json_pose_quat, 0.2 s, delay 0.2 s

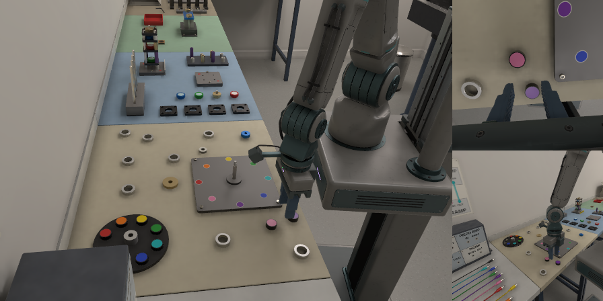R 265 255 900, 0 0 -100, 17 -98 0, 37. Base. Camera 415 880 1490, 0 -81 -58, -100 -3 5
{"arm": {"position": [0.265, 0.255, 0.900], "rotation": [0.001, -0.996, -0.087, 0.000], "gripper": 0.037}, "base": [0.000, 0.000, 0.000]}

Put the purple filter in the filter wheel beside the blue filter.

{"arm": {"position": [0.244, 0.245, 0.890], "rotation": [0.000, -0.996, -0.087, 0.002]}}
